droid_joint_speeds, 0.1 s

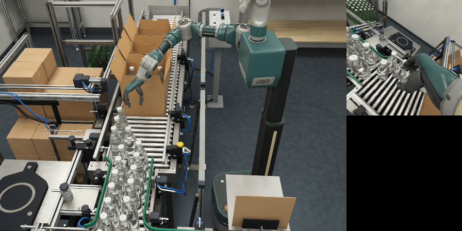R joints 86 32 -97 86 65 -46 63, 654 -9 317, -6 28 -96, 99 12 -2, 43, tips 15 18 124, 21 76 126, 4 76 125, -13 77 122, -28 78 109. Torso joints 831. Base. Camera 522 1422 1436, -3 -76 -65, -100 7 -3

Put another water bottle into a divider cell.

[-0.16, -0.56, -0.04, -0.51, -0.31, 0.13, 0.43, 0.55, 0.000, 0.000, 0.000, 0.000, 0.000, 0.000, 0.000, 0.000, 0.000, 0.000, 0.000, 0.000, 0.000, 0.000, 0.000, -0.006, 0.000, 0.000, 0.00]
